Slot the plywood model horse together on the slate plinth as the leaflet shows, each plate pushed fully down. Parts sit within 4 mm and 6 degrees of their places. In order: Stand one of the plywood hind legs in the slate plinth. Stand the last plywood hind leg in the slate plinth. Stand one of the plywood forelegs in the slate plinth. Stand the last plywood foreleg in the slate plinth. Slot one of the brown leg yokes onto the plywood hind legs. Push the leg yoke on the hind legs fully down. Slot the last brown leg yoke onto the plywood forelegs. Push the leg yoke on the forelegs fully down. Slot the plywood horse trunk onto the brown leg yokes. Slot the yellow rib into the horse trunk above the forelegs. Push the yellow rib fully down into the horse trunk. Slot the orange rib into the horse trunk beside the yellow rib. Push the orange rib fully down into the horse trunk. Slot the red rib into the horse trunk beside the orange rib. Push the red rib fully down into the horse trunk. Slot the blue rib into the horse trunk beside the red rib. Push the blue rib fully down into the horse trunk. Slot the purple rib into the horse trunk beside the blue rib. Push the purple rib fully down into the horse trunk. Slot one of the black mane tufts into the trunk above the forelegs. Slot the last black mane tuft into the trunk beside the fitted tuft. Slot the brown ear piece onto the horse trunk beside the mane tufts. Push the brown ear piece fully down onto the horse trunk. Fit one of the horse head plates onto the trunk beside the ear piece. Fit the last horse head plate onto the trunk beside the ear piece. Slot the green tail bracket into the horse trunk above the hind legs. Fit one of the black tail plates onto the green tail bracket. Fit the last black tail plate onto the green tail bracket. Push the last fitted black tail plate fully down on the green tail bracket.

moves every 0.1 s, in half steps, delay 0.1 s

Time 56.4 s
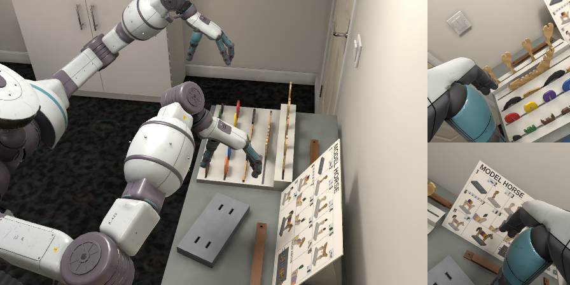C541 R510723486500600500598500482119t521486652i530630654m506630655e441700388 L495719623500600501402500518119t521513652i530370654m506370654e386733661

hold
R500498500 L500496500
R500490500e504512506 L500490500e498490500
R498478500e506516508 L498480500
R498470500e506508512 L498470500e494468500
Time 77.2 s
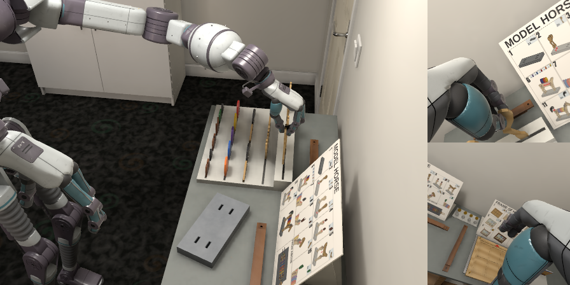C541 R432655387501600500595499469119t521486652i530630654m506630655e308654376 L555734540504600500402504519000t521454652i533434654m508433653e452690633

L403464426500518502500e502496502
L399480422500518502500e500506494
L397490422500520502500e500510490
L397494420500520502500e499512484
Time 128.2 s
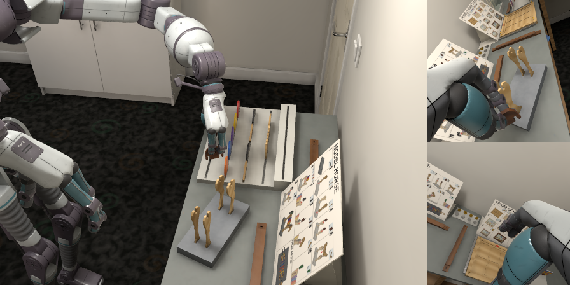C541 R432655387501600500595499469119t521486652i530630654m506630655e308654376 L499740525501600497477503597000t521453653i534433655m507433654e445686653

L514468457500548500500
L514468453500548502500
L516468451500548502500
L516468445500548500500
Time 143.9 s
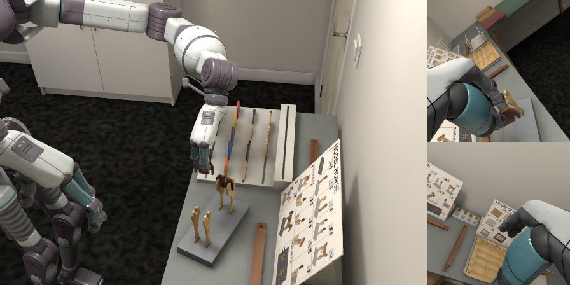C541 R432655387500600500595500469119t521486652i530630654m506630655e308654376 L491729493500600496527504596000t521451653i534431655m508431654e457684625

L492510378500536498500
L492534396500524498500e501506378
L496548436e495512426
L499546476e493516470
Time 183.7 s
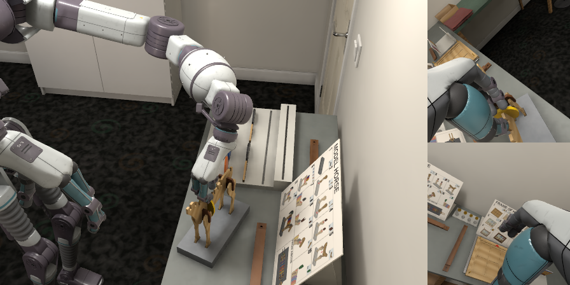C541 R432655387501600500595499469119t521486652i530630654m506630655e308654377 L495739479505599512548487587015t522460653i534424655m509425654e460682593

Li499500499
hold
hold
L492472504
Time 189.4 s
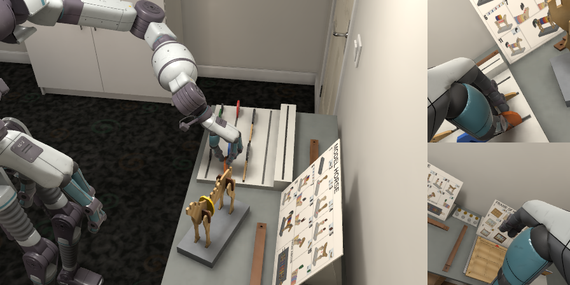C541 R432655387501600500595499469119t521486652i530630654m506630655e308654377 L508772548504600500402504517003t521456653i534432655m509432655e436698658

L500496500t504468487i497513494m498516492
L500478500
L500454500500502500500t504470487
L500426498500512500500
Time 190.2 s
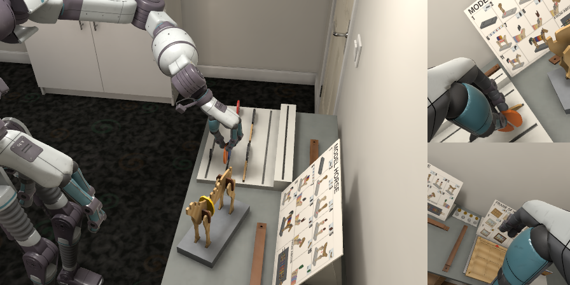C541 R432654387501600500595499469119t521486652i530630654m506630655e308654377 L508754546504600499405504530000t521452653i533431654m510432655e437689662

L497424466498550502500e512456506
L494432458498548502500
L492438454498548500500
L490446448498550500500
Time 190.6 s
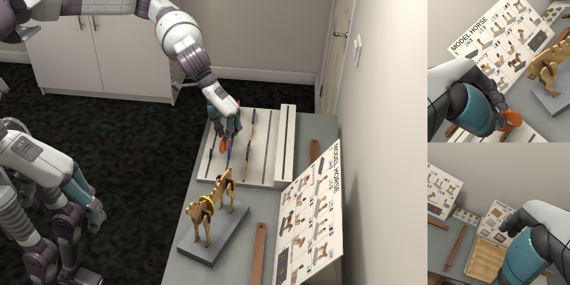C541 R432654387501600500595499469119t521486652i530630654m506630655e308654376 L507739540503600498421504561000t521452653i533431654m510432655e440680663

L490452446500550500500
L492458444500550502500
L492462442500550502500
L492466440498550502500
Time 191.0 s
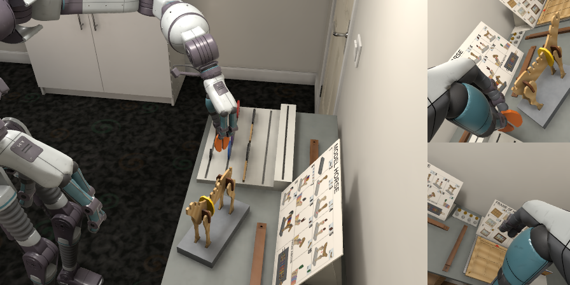C541 R432654387501600500595499469119t521486652i530630654m506630655e308654377 L505729530503600498446504584000t521452653i533431654m510432655e445676658

L490466438498548500500e532490445
L490470436500548500500e532492439
L490472436500548500500e531496431
L487476432500548502500e531500423
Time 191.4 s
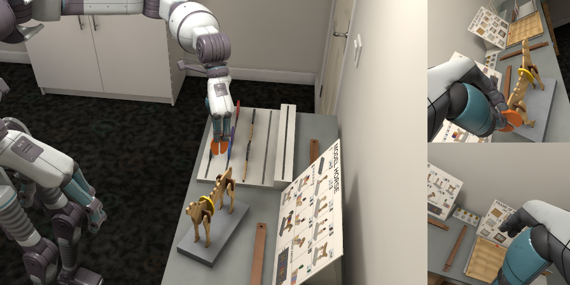C541 R432654387500600500595499469119t521486652i530630654m506630655e308654376 L503722517502600497478504597000t521452653i533431654m510432655e451674647

L487478430500548502500
L487478426500550500500
L487478424500550500500
L485484416500548500500
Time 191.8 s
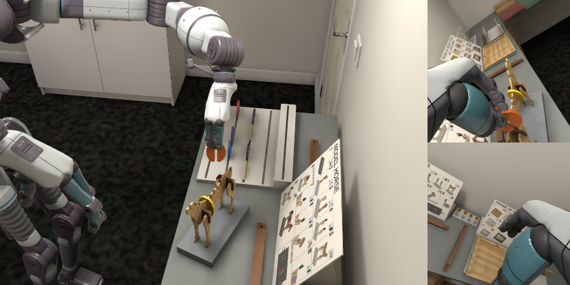C541 R432655387500600500595500469119t521486652i530630654m506630655e308654377 L500717503500600496512504599000t521452653i533431654m510432655e457674630

L485494411500546500500e522496383
L485518413500538500500e516502387
L487540422502530500500e506512404
L490556452502516500500e500524440
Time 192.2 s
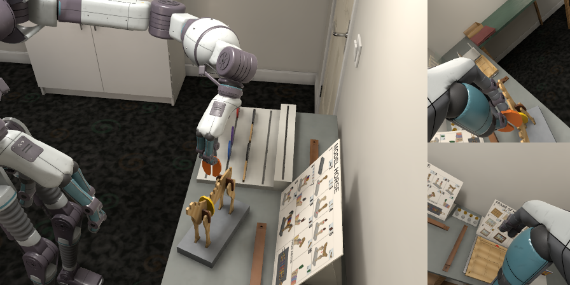C541 R432654387500600500595499469119t521486652i530630654m506630655e308654377 L497716486499600496543504590000t521452653i533431654m510432655e461674608

L497550482e495522476
L502528502e496512500
hold
hold
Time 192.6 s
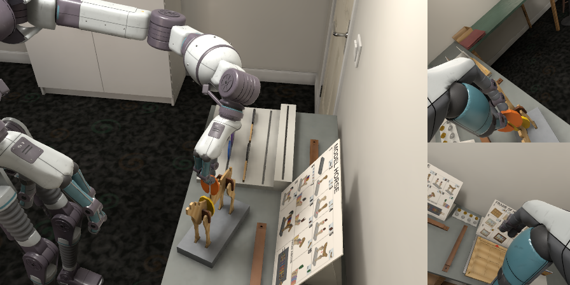C541 R432654387501600500595499469119t521486652i530630654m506630655e308654376 L496725480498600497549503587000t521452653i533431654m510432655e461678600

hold
hold
hold
L500502502498502500500
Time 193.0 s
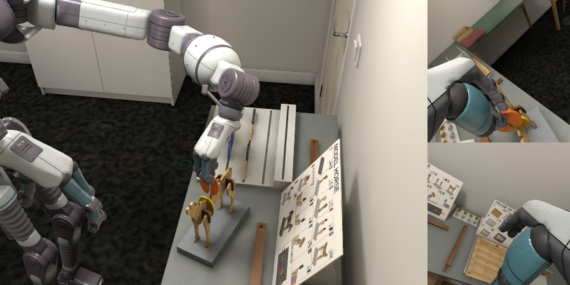C541 R432655387501600500595499469119t521486652i530630654m506630655e308654377 L496726480499600497549503587000t521452653i533431654m510432655e461679600

L500504504496506498500
L500508504496508498500
L500510502
L500512498
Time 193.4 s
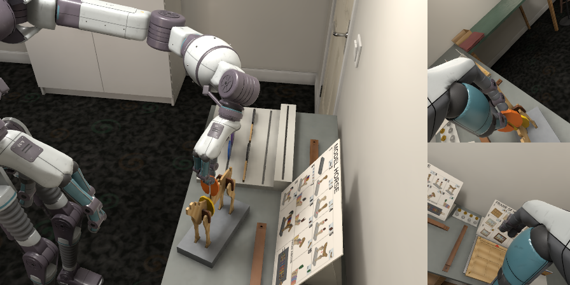C541 R432654387501600500595499469119t521486652i530630654m506630655e308654377 L496727480499600495552505585000t521452653i533431654m510432655e461680600

L500512498
L500512500
L500512500t503471488m498517492
L500514500
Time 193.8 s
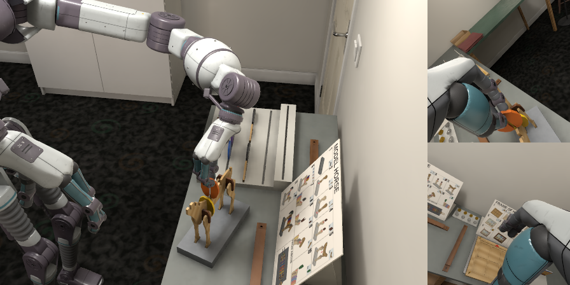C541 R432655387501600500595499469119t521486652i530630654m506630655e308654376 L496729480499600495553505585000t521452653i533431654m510432655e460681600

L500514500
L500512500
L500512500
L500512500
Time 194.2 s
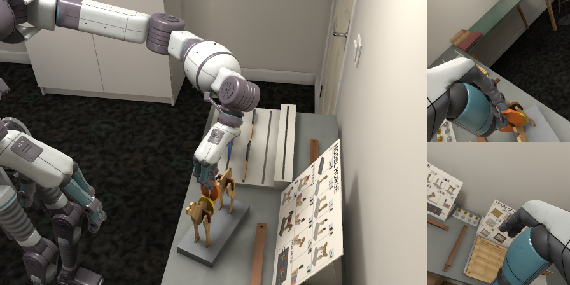C541 R432655387501600500595499469119t521486652i530630654m506630655e308654377 L496732480499600495553505585000t522452653i533431654m511433655e460682600

L500512500
L500510500
L500512500
L500512500
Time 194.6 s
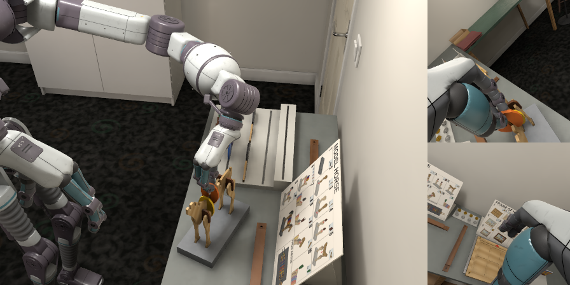C541 R432655387501600500595499469119t521486652i530630654m506630655e308654377 L496734480499600495553505585000t522452653i533431654m511433655e460684600

L500512500
L500512500i498513495m496517491
L500514500
L500514500
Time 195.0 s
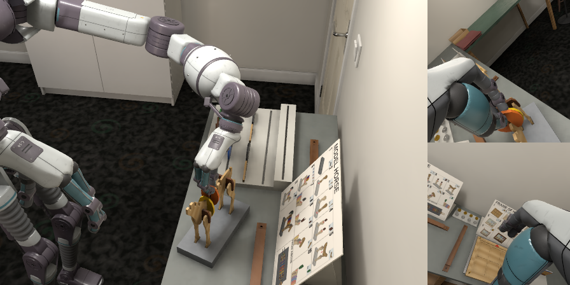C541 R432655387501600500595499469119t521486652i530630654m506630655e308654377 L496736480499600495553505585000t522452653i533431654m510433655e459685599

L500512498m501515492
L500510498
L500508500
L500508500t500471487m498516491e500496502
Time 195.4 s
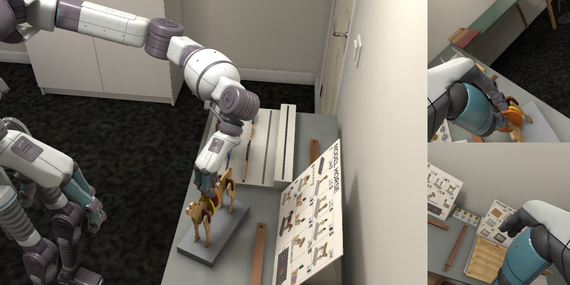C541 R432655387501600500595499469119t521486652i530630654m506630655e308654377 L496739480499600495553505585000t523452653i534431654m509433655e459686599

L500506500
L500504500
L500506502
L500506500
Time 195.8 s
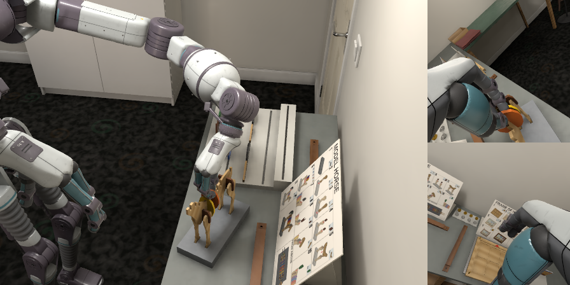C541 R432654387501600500595499469119t521486652i530630654m506630655e308654377 L496740480499600495553505585000t523452653i534431654m510433655e459686599

hold
hold
hold
Lt500485495i498507498m499508496
Lt500499500i500501500m500501500
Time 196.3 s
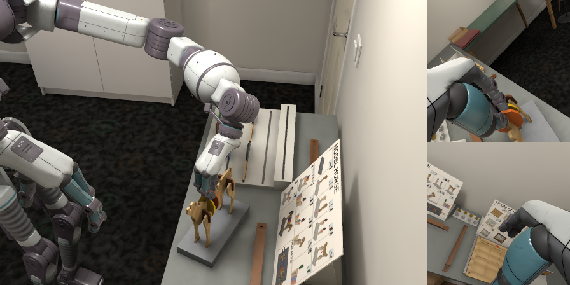C541 R432655387501600500595499469119t521486652i530630654m506630655e308654377 L496741480499600495553505585000t523452653i534431654m510433655e459686599

Lt500501500i500499500m500499500
hold
Lt500500499i500499499m500499499
Li500498500m500499500
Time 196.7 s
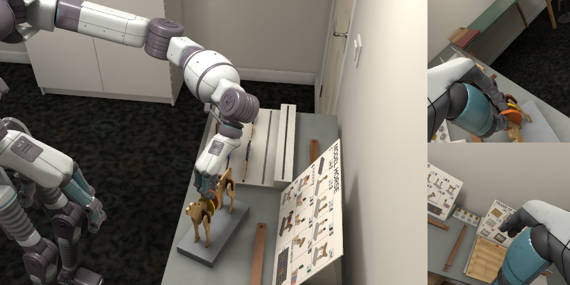C541 R432655387501600500595499469119t521486652i530630654m506630655e308654377 L496741480499600495553505585004t523455654i534430655m510432656e459686599

Lt500504500i500494500m500495500
Lt499506499i500492500m500490499
Lt499505500i500492500m499491499
Lt499502500i500497501m499496500
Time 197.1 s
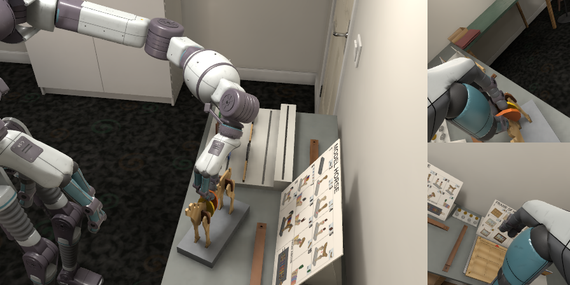C541 R432655387501600500595499469119t521486652i530630654m506630655e308654377 L496741480499600495553505585012t523458653i534425654m510427655e459686599

L500498500m499500500
L500494500m500502500
L498492498
L498490496t500499500
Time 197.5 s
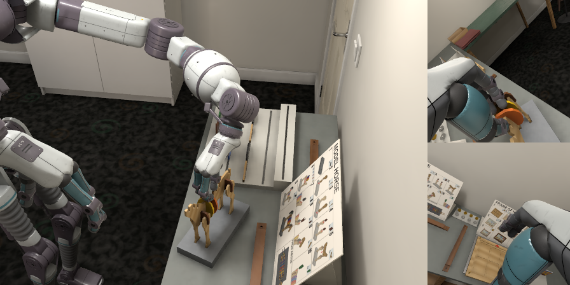C541 R432655387501600500595499469119t521486652i530630654m506630655e308654377 L496741480499600495553505585018t522461653i534422655m509423654e459686599

L498492494i500501499
L498494492
L496498490i500502500
L496498488
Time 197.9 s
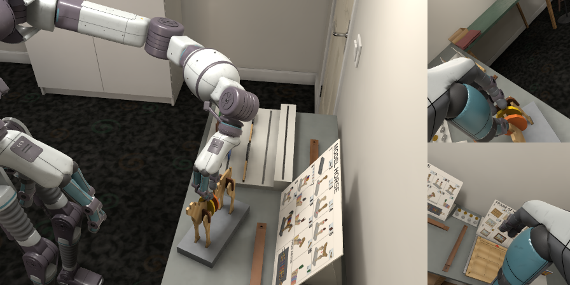C541 R432654387501600500595499469119t521486652i530630654m506630655e308654377 L496739479499600495553505585016t522460653i534423654m509424654e459685598

L496498490
L498498490
L498502490
L496502490
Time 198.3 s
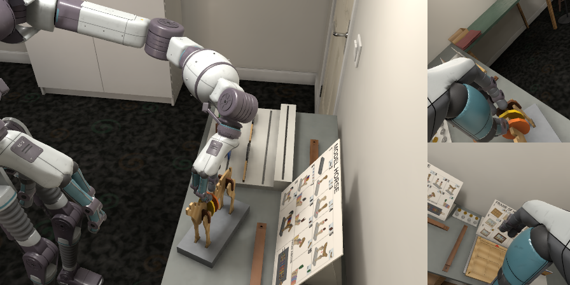C541 R432655387501600500595499469119t521486652i530630654m506630655e308654377 L495738477499600495553505585015t522460653i534424655m509424654e459685597

L496502490
L498504492
L500506496
L500508498
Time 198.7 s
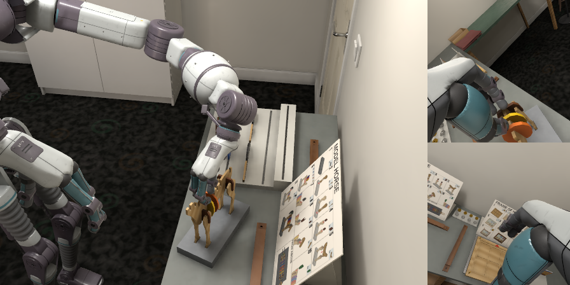C541 R432655387501600500595499469119t521486652i530630654m506630655e308654377 L494739475499600495553505585015t522460653i534424655m509424654e459686595

L500508500
L500500500
Lt499501500
hold
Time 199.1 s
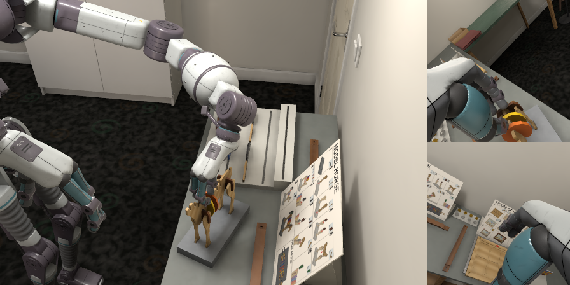C541 R432655387501600500595499469119t521486652i530630654m506630655e308654377 L494739475499600495553504585015t522459653i534424655m509424654e459686595

hold
hold
hold
hold
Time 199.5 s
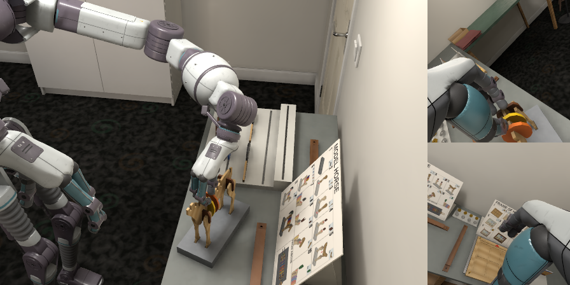C541 R432655387501600500595499469119t521486652i530630654m506630655e308654377 L494739475499600495553505585015t521460653i534424655m509424654e459686595

hold
L512478504
L530456511500498500500
L567450530500490500500
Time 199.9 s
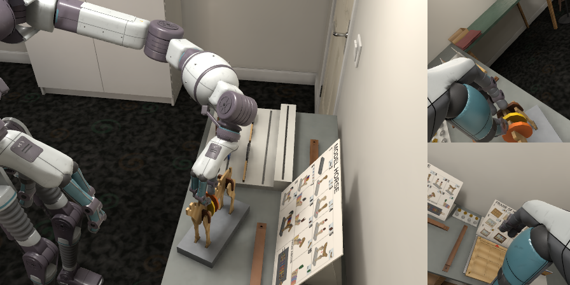C541 R432655387501600500595499469119t521486652i530630654m506630655e308654377 L495738475499600495553505585015t521460653i534424655m509424654e459686595

L596466550500480502500
L613484570500470502500e507478530
L611490580500462500500e506480546
L602500594500458500500e500488564
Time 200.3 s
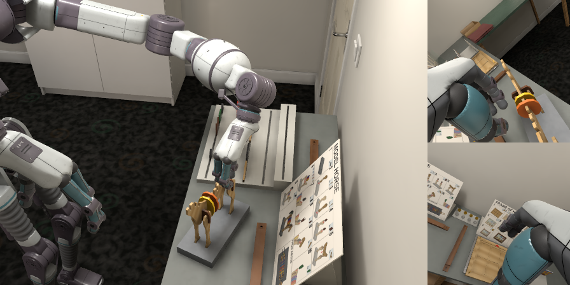C541 R432655387501600500595499469119t521486652i530630654m506630655e308654377 L512730484499600495542505591015t521460653i534424655m509424654e460680597

L592504603500456500500e495494576
L580510613500452500500e491500590
L568514618502450500500e486502601
L555514622502450498500e480502609
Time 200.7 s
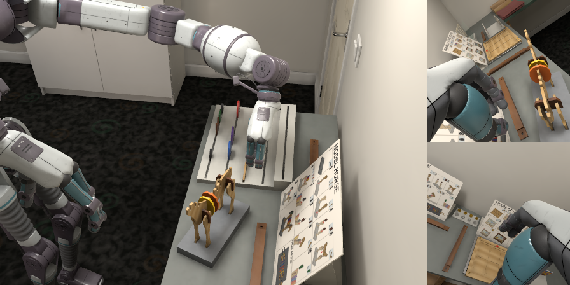C541 R432655387501600500595499469119t521486652i530630654m506630655e308654377 L531731504500600495512505599015t521460653i534424655m509424654e460679611

L543516623500452498500e472500611
L533518623500450500500e466500613
L523520623500450500500e464496611
L512522622500450500500e458494612
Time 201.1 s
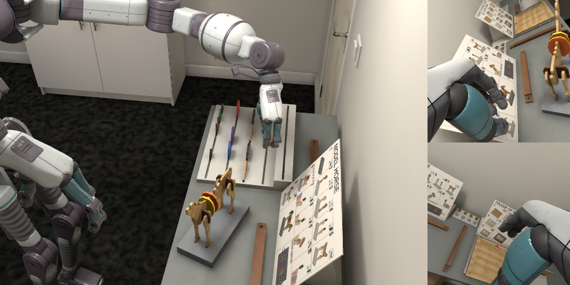C541 R432654387501600500595499469119t521486652i530630654m506630655e308654377 L541734529502600496477504597015t521460653i534424655m509424654e455679633

L506520622500450500500e454490608
L501518624500450500500e450488602
L493522624500452500500e446488598
L487522627500452500500e441486594
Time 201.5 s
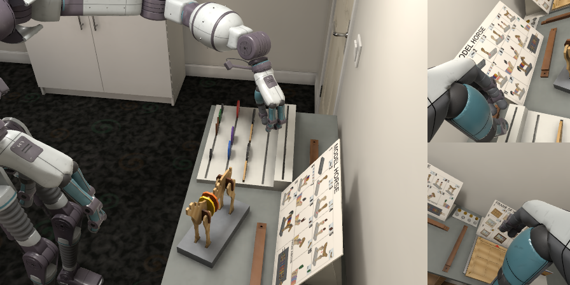C541 R432655387501600500595499469119t521486652i530630654m506630655e308654377 L543738554502600497444504583015t521460653i534424655m509424654e446677655

L481524627500450502500e439486590
L477524629500450502500e437486586
L471526631502452502500e433486581
L467526631502454500500e431484577
